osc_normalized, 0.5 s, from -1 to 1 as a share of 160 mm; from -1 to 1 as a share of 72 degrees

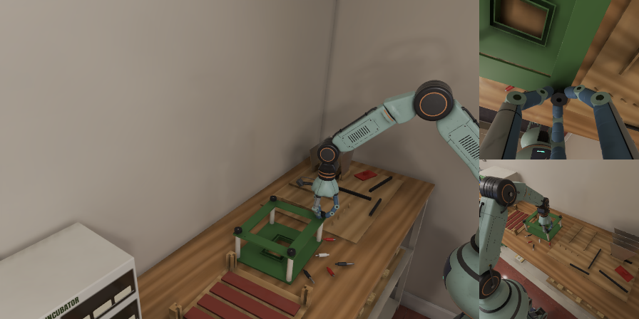R 519 112 954, -1 0 -100, -12 -99 0, 21, tips 0 -19 146, 16 9 145, -18 7 146. Base. Camera 66 1248 1739, 53 -73 -44, -80 -60 2

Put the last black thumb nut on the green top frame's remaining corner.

[-0.003, 0.000, -0.001, 0.003, 0.002, -0.711, 0.92, 0.000, 0.000, 0.000, 0.000, -0.007, -0.001, 0.007, 0.005, -0.004, 0.000, 0.000, 0.000]
